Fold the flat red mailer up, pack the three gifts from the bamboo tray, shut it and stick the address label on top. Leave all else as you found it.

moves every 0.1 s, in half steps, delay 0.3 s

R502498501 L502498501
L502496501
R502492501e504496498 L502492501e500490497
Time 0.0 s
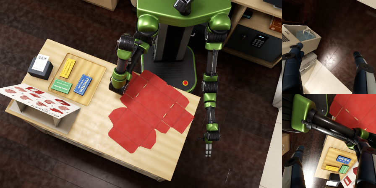C571 R482882447500600500503500400126t500425646i512574647m488574647e469906403 L627999329502588452497548588126t500575645i512426647m488426647e624968425

R500484503e503488500 L499484502e500484497
R500476503e503480500 L499476502e500474497
R502468504e503472500 L499468502e500464497
R502458504e504462498 L500458503e500456497
R503450503e504454498 L502450501e500448497
R502442501e504446498 L502440501e501444498
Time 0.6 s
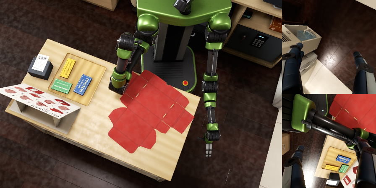C571 R482880447500600500503500400126t500425646i512574647m488574647e469904403 L627999328502588452497548588126t500575645i512426647m488426647e624966425

R502434501e504438498 L502434501e501442498
R500432503e501436498 L502430501e500442500
R500436503e503440500 L500436503e501442498
R500438503e503442500 L500438503e500440497
R502442501e504446498 L500442503e500438497
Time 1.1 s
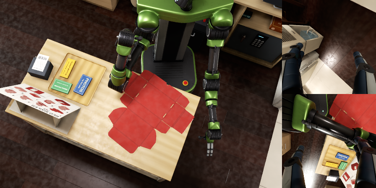C571 R482869447500600500503500400126t500425646i512574647m488574647e469894402 L627999328502588452497548588126t500575645i512426647m488426647e624957425

R502438501e504442498 L500438500e500438497
R503442503e504446498 L500440500e500440497
R502444504e504448498 L500442500e500442497
R502446504e504450498 L502446501e500442497
R500444503e503448500 L500444503e500442497
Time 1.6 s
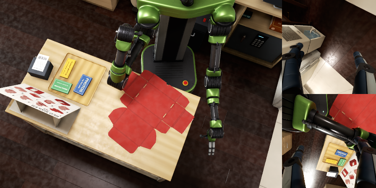C571 R482857447500600500503500400126t500425646i512574647m488574647e469882402 L627999329502588452497548588126t500575645i512426647m488426647e624946426

R500444503e503448500 L500444503e500440497
R500440503e504444498 L500440503e500440497
R502440501e504446498 L502440501e500440497
R502442501e504446498 L502440501e500440497
R502442501e504448498 L502442501e501440496
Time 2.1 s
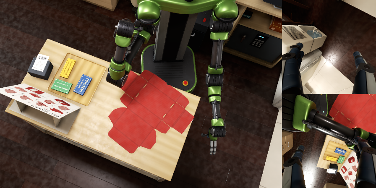C571 R482846447500600500503500400126t500425646i512574647m488574647e469871403 L627999329502588452497548588126t500575645i512426647m488426647e624935426

R502444504e504448498 L502442501e501440496
R502444504e504448498 L500444503e500440497
R502444504e504448498 L500444503e500438497
R502440501e504444498 L500440503e500438497
R502440501e504444498 L502440501e501438496
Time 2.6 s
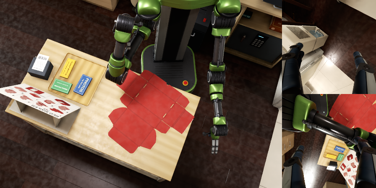C571 R482835447500600500503500400126t500425646i512574647m488574647e469860403 L627992328502588452497548588126t500575645i512426647m488426647e624924426

R502440501e504446498 L502440501e501440496
R502442504e504448498 L502442501e501440496
R502444504e504448498 L500442503e501440496
R502442504e504446498 L499440502e500438497
R500442503e504448498 L499442502e501438496
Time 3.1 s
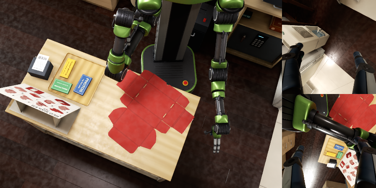C571 R482824447500600500503500400126t500425646i512574647m488574647e469849402 L627981329502588452497548588126t500575645i512426647m488426647e624913426

R500440503e504446498 L500440503e501438496
R502440501e504444498 L502440501e501438496
R503442503e504448498 L502442501e501438496
R503444503e504448498 L502444501e501438496
R502444504e504448498 L502444501e501438496
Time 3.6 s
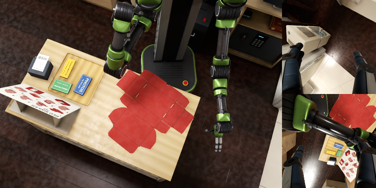C571 R482813447500600500503500400126t500425646i512574647m488574647e469838403 L627970328502588452497548588126t500575645i512426647m488426647e624902426

R500442503e504446498 L500440503e500440497
R500444503e504448498 L500442503e500440497
R500444503e504448498 L500442503e500440497
R502442504e504446498 L500442503e501440496
R503442503e504446498 L502442501e501440496
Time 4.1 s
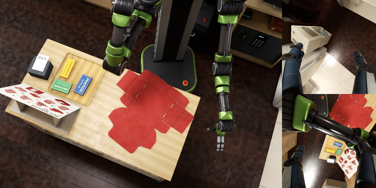C571 R482803447500600500503500400126t500425646i512574647m488574647e469827403 L627960328502588452497548588126t500575645i512426647m488426647e624891426

R503442503e504448498 L502442501e501440496
R503444503e504448498 L502442501e501440496
R502446504e504450498 L500446503e501440496
R502452504e504456498 L500450503e499438494
R500458503e504464498 L500458503e499440494
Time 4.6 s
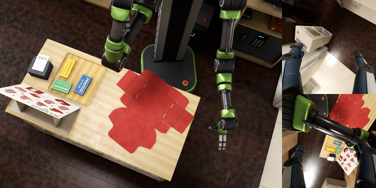C571 R482791447500600500503500400126t500425646i512574647m488574647e469816403 L627948328502588452497548588126t500575645i512426647m488426647e624880426

R500468503e504474498 L500466503e501452493
R500476503 L502476501e499466494
Le501482496
hold
hold
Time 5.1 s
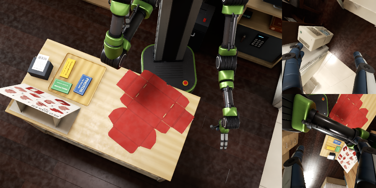C571 R482783447500600500503500400126t500425646i512574647m488574647e469807403 L627940328502588452497548588126t500575645i512426647m488426647e624870425

hold
hold
R503498503
hold
hold
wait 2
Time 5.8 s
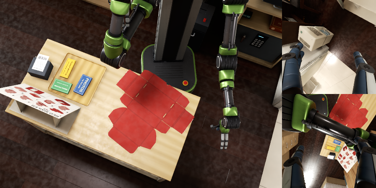C571 R482782447500600500503500400126t500425646i512574647m488574647e469806403 L627939328502588452497548588126t500575645i512426647m488426647e624868425

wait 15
R502500504
R501502506503502500500
R501504506507504498500
R499506507513506497500
R499508507515506497500
R500510510518508497500
R500512510521510496500
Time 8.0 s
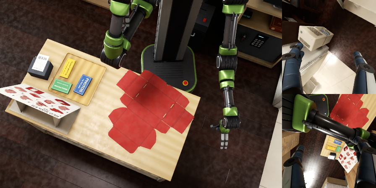C571 R482782447500600502503502400126t500425646i512574647m488574647e469807403 L627939328502588452497548588126t500575645i512426647m488426647e624868425

R500512513524512496500
R500514513527512496500
R500514513532512495500
R499516514535514495500
R499516514539514496500
